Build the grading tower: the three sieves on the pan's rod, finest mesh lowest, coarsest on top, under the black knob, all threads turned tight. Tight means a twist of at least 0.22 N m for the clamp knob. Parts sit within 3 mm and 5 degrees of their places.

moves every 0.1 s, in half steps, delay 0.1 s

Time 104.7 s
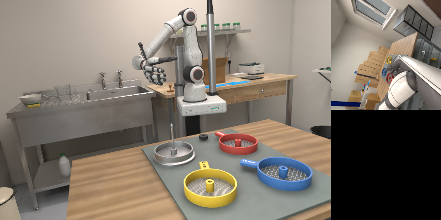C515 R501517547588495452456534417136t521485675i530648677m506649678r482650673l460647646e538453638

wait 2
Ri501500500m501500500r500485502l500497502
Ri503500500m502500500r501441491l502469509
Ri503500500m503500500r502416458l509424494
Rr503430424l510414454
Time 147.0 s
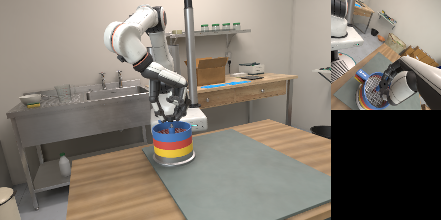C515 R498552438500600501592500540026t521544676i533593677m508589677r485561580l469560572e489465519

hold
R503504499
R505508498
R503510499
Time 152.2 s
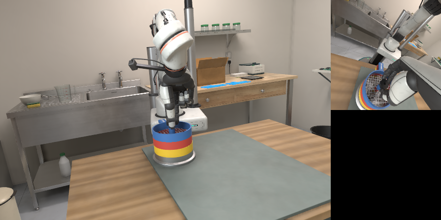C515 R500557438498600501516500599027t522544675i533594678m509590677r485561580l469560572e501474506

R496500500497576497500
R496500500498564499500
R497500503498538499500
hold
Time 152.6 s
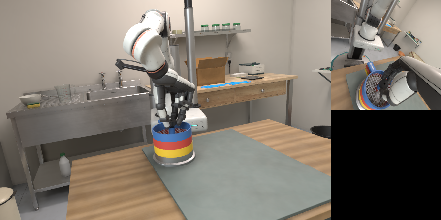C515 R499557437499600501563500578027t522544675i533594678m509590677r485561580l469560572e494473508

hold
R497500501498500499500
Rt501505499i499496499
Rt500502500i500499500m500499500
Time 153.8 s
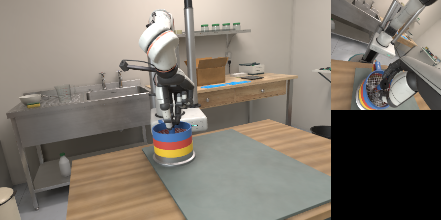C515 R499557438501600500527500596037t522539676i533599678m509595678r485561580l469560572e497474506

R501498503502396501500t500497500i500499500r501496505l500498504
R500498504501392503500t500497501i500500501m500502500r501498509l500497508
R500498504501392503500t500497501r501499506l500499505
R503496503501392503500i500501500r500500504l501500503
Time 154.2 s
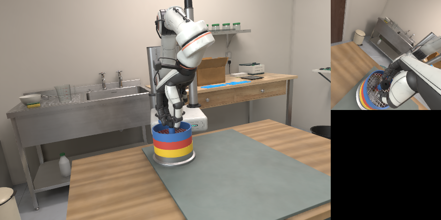C515 R499558438501600500444501583041t521536676i533598678m509598678r486558587l469557579e506470511

R501496503501394503500r499500503l501500502
R501496503499394502500r499500503l501500502
R500496504498396499500r500500503l500500502
R500498504498398499500r500500503l500500502
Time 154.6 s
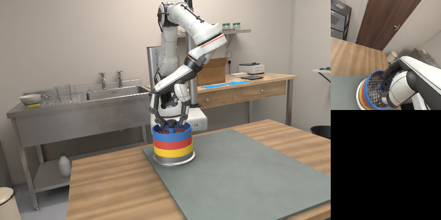C515 R499557438500600501401500517043t521534677i533599678m509599678r486557591l469556582e508460529

R500498504498398499500
R502496505498398499500
R499496506498402499500l501499501
R499498506496412498500
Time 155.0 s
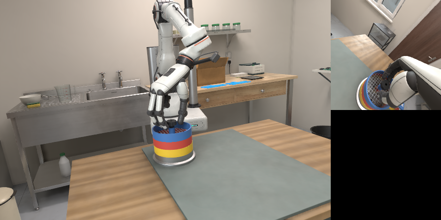C515 R500557439500600502412501452043t521534677i533599678m509599678r486557593l469556583e502453551

R500498504496422498500
R498496504496434498500
R497496501496446498500
R497496501496454498500
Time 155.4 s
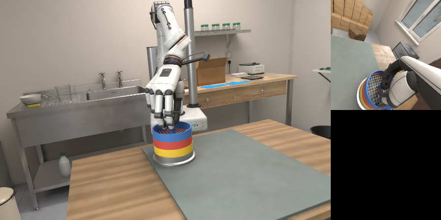C515 R499557439499600502460501408043t521534677i533599678m509599678r486557594l470555584e498452565

R497496501499460497500
R497498501499466497500
R497498501499470497500
R497498501498470499500
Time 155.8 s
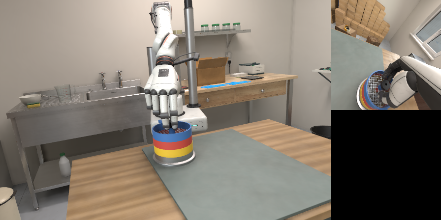C515 R499557439499600501488501401043t521534677i533599678m509599678r486557594l470555584e499452567

R498498499498470499500
R497498501499472497500
R499498502499470497500
R499498502501468498500
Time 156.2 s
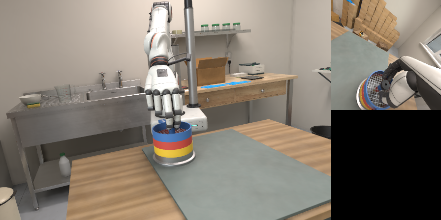C515 R499557439499600500511501401043t521534677i533599678m509599678r486557594l470555584e499452566

R497500501501464498500
R498500499501460498500
R498500499501456498500
R497498501499450497500
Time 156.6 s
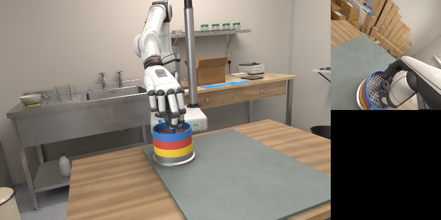C515 R499557439499600501535501406043t521534677i533599678m509599678r486557594l470555584e498452562

R497498501499442497500
R497500501501434498500
R497502501503426499500
R498500499503420499500
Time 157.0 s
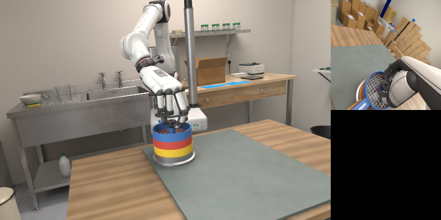C515 R499557439500600499576500435043t521534677i533599678m509599678r486557594l470555584e495453551

R498500499503414499500
R497500501503410499500
R497502501504410500500
R498502499504414500500
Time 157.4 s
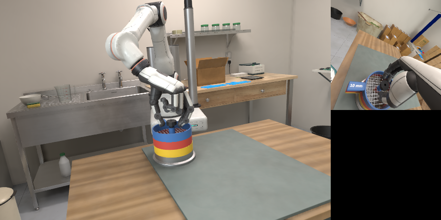C515 R499557438500600498600500495043t521534677i533599678m509599678r486557594l470555584e490458533

R498502499504424500500
R499500502504452502500
R499500502504482502500
hold
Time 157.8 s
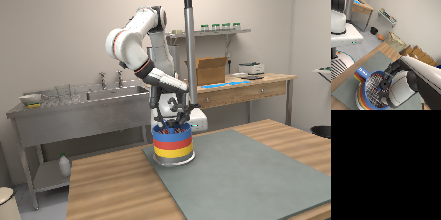C515 R499557438501600499592500540043t521534677i533599678m509599678r486557594l470555584e489465519

hold
hold
hold
R500498504
R499498506
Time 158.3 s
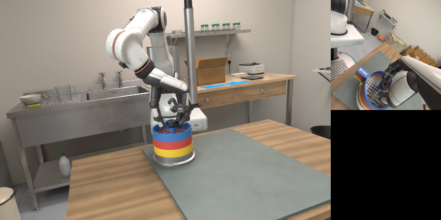C515 R499557438500600500592500540043t521534677i533599678m509599678r486557594l470555584e489466518

hold
hold
hold
R500498500t500505500i500496500m500496500
R498498499500502500500i500491500m500491500
